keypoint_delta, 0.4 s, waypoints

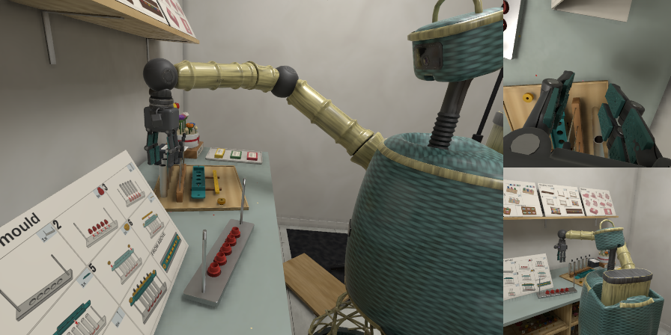R -239 271 753, 0 100 -1, -99 0 17, 46. Base. Camera 474, 3 35 94, 100 -8 0

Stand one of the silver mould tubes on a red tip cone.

R457488582498501499499500504 B500500500
